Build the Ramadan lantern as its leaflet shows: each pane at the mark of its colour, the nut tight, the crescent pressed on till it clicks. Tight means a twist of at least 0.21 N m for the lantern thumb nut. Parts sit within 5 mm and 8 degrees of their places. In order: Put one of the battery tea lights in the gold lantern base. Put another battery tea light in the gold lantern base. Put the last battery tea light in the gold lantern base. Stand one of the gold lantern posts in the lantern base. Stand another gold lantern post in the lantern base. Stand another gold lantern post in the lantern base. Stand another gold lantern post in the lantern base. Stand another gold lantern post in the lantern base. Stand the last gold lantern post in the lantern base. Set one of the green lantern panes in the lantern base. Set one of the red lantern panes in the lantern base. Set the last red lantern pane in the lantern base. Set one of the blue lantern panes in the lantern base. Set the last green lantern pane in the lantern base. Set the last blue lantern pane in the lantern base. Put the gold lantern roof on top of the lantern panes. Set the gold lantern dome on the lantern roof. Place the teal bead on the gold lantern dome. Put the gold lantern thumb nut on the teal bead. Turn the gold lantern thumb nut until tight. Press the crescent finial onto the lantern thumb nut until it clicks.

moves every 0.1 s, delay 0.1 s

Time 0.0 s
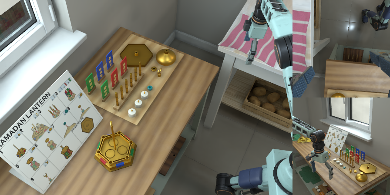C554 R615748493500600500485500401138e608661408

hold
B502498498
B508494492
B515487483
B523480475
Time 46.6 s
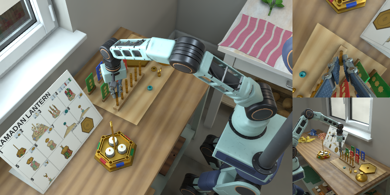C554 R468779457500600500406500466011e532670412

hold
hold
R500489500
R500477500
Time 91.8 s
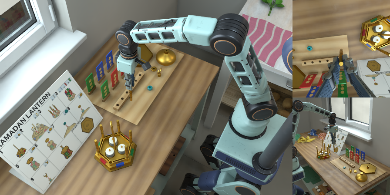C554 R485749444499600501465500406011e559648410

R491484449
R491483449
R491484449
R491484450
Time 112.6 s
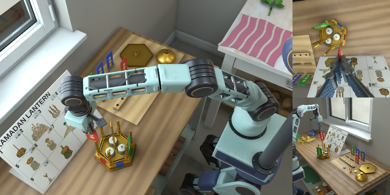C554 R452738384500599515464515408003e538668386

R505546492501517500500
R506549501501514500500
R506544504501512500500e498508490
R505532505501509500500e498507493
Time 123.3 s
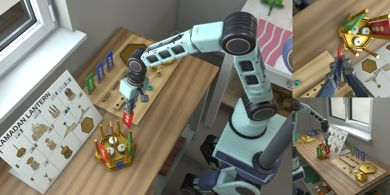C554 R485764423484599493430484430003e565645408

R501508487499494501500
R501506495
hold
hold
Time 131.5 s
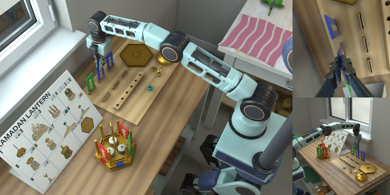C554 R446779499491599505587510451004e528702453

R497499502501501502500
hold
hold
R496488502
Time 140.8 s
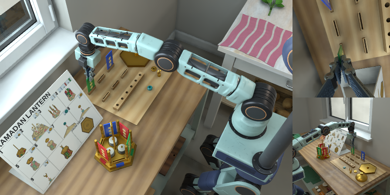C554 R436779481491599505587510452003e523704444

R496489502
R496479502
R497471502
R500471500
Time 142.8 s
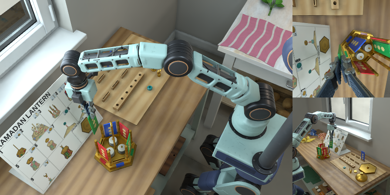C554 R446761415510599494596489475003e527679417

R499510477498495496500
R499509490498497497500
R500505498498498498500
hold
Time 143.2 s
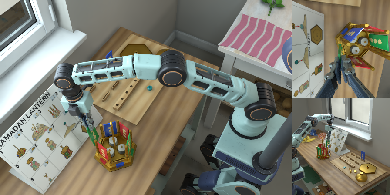C554 R446765406516598492597483482003e522687413

hold
hold
hold
R505505499
R510509498
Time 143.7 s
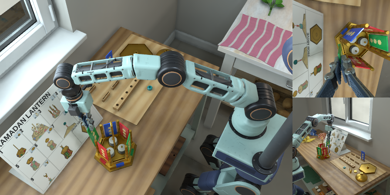C554 R446765406516598491597483483003e522687414

R510510498500501500500
R506509499
R503508500
R500506500
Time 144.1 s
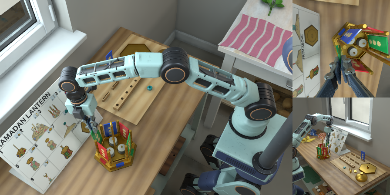C554 R449769405516598491597482482003e524683414

R498504501
R497503501
R498503503501500501500
R502502503502500503500
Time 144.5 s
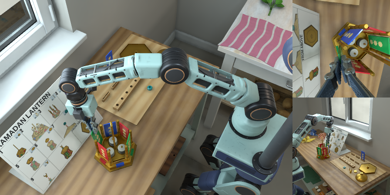C554 R449771405516598491597482482003e523685414

R506501499504500507500
R509503496506500509500
R511506495506500510500
R510507495505500508500
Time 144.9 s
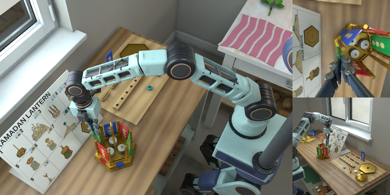C554 R452772404506600496598493481003e531672411

R506507497503500505500
R502507499
hold
hold
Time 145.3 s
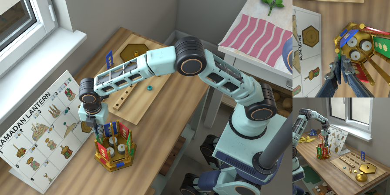C554 R454775403499600500598501481003e534669410

R500502500500500499512
hold
hold
hold
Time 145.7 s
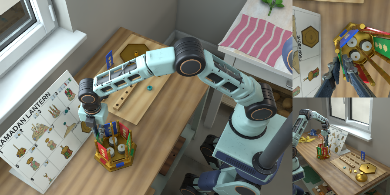C554 R454775403500600500598500481018e533669410

R500498500
R500490500
R500479500
R500471501
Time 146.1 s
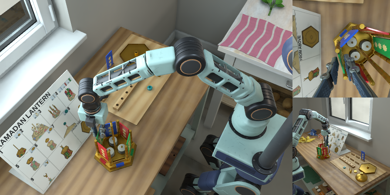C554 R454772403500600500598500481018e535668410

R500470506
R500477522501502501500
R500486538501503501506
R501494550500504501500e504497516
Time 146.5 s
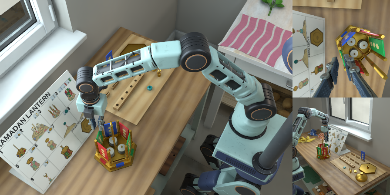C554 R454761410499600501598501479018e538664413

R500499553500504502500
R501502554501504502500
R501503555501504502500
R501504555500504502500
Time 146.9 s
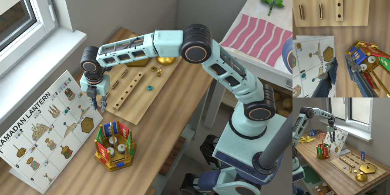C554 R454761429497600501597503474024e539664419

R501503554501504502500
R501503554501504502500
R500503554501504502500
R501503555501505502500
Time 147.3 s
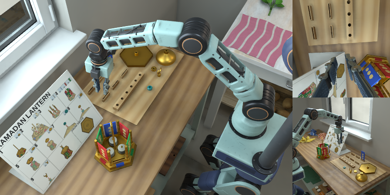C554 R454762456494600502595506468024e538668432

R501503554501505502500
R501503553501504502500
R501504554501504502500
R500503554501504502500
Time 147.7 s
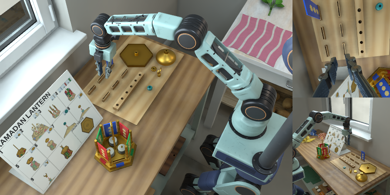C554 R455763479492600503592509462024e537675443

R501503555502504502500
R501504554502504502500
R501505553501504502500
R500506548501504502500
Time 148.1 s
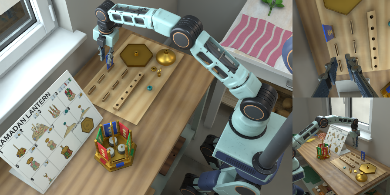C554 R455764500490599505590511457024e536683451

R500508542501504502500
R500509527
R500510514501501501500
R499506505
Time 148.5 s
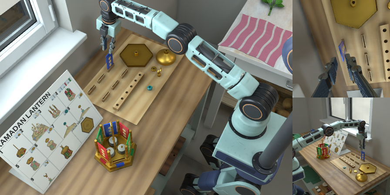C554 R455768517488599506587513453024e534701461

hold
hold
hold
hold
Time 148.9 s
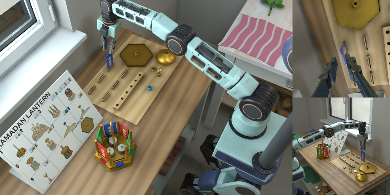C554 R455769519488599506587514453024e534702462

hold
R500509499
R500519499
R500523499
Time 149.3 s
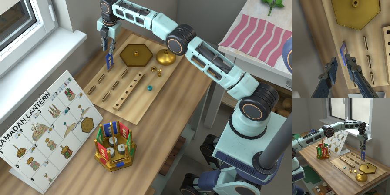C554 R455772518488599507587514453024e534701462

R500520499
R500511500
R500504500
hold
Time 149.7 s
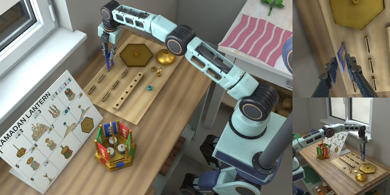C554 R455779518488599506587514453024e534702462

R500500500500500500483
hold
hold
hold
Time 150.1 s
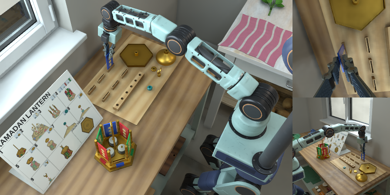C554 R455779518488599506587514453006e534702462

R499500500500500500497
hold
hold
hold
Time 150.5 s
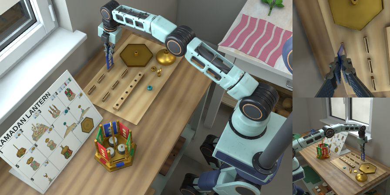C554 R456779518489599506587512452004e534703462

hold
R496489502
R496479502
R496471501502500503500
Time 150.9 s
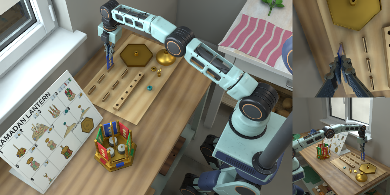C554 R456775518490599505587511452003e534704462

R497471499502501503500
R501471489501505502500
R505467478500509502500
R509464467500511502500
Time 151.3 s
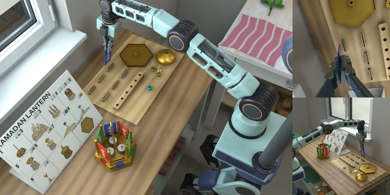C554 R456762513487599507583515446003e537689457

R511467461500511501500e514446467
R512473454499510500500e514453464
R513480451499508500500
R515486450499506500500
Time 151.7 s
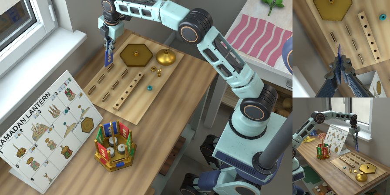C554 R461750494486599509574516435003e544667442

R515489449499505499500
R514490448499504499500
R513491448499504499500
R514491447499504500500
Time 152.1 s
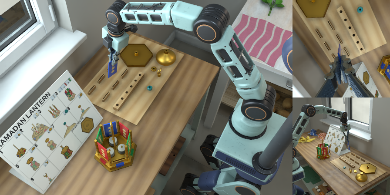C554 R468746472487599510569516430003e553654429

R514491448500504500500
R514491449500504499500
R514491449499504499500
R514492448499504499500
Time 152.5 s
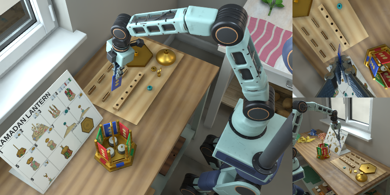C554 R474742450487599511565517426003e563646418

R514491447499504500500
R514491448499504500500
R514491449499504500500
R513491449499504499500
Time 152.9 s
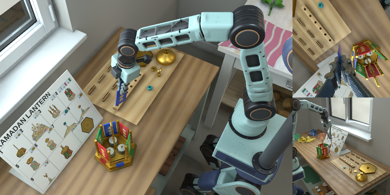C554 R480738427486598511560517422003e572642411

R514491447499504499500
R514492448500504500500
R514492449500504500500
R513491448499504500500
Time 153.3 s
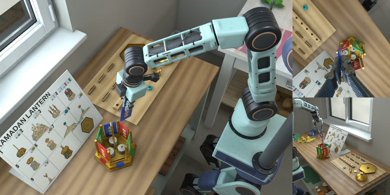C554 R486735408487598512555517418003e577640407

R513493448499505500500
R511499448499505500500
R507506449500506500500
R499521461500507500500
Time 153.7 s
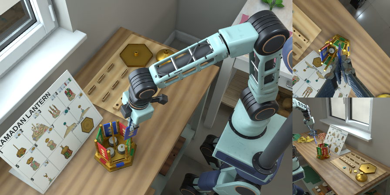C554 R491734383487598513548518414003e579640402

R490536474499508500500
R483546489499508500500
R480547499499507501500
R481544504499506501500
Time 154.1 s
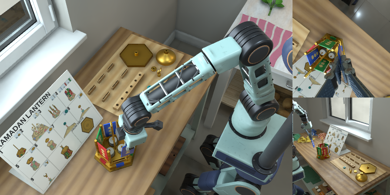C554 R485752376489598514537517409003e566645396

R483538505500505501500
R486527504500503501500e483511492
R491517503500502501500
R497508501
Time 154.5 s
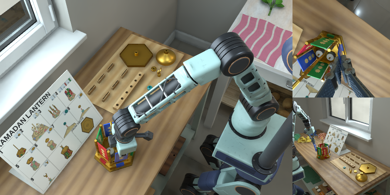C554 R479764377489598515532518407003e557651393

hold
hold
hold
R496504506
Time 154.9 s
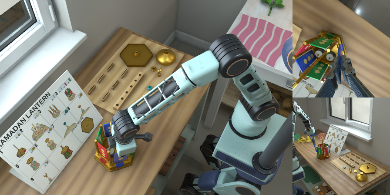C554 R479765377489598515532518407003e557651393

R494509511
R494511510
R496510506
R498507503499500501500
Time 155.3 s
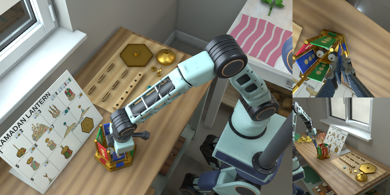C554 R477769381489598515532518407003e554652394

R500506502
R501503499
R501502497
R502502498500500499500
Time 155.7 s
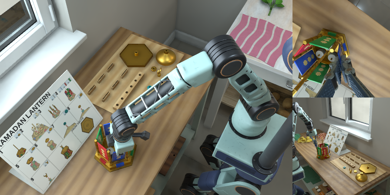C554 R477770381488598514532517407003e554652394

R503502502498500498500
R498502506494500496500
R494503509491500494500
R492506510491500493500
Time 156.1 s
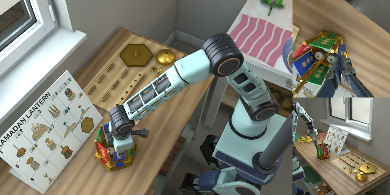C554 R476771383493600507533509406003e551654398

R493507509492500494500
R495508506495500497500
R498507502
R500504500
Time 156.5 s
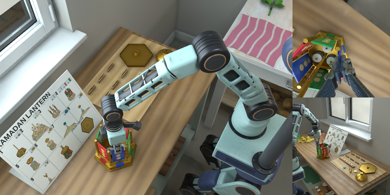C554 R474774385499600499533499406003e546657403

R500501500
hold
hold
R500501500501500500512
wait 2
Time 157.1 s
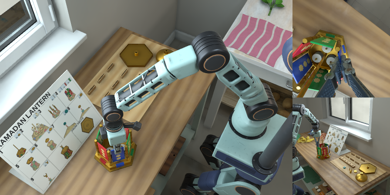C554 R474775385499600500533500406008e546657402

hold
R500495500
R500486500
R503477502
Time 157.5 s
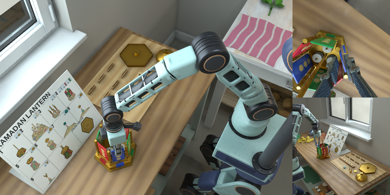C554 R474773385499600500533500406018e547656402

R510471505
R515473513499502500500
R517480526499505500500
R514491541500506501524
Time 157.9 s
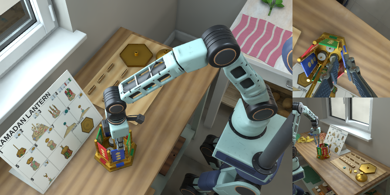C554 R478763388499600500532500405018e554651404

R510500551500507501500
R507507555500509500500
R505511556500509501500
R505513556500508501500
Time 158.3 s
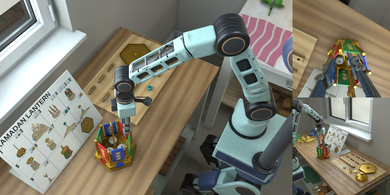C554 R482762408497600499521500402042e559648411

R504512556500508501500
R504513555500509501500
R504513556501509501500
R504512555501509501500
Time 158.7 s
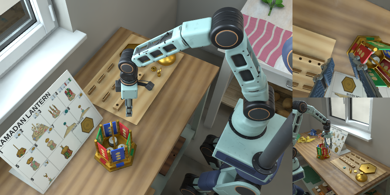C554 R484768435495600499507499400042e558649421

R504512555501508502500
R504513556500508502500
R504513556500509502500
R504512555501509501500
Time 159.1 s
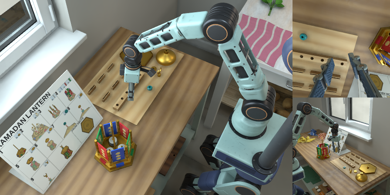C554 R486773456493600500496499400042e555652428

R505512555501508501500
R504513555501508502500e491515523
R504513555501509502500
R504512555501509501500
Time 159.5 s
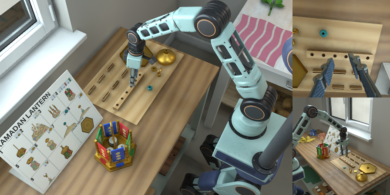C554 R488779484491600501481500402042e551660442

R505512556501508501500
R504513556501508502500
R504513556501509502500
R502512556501510502500
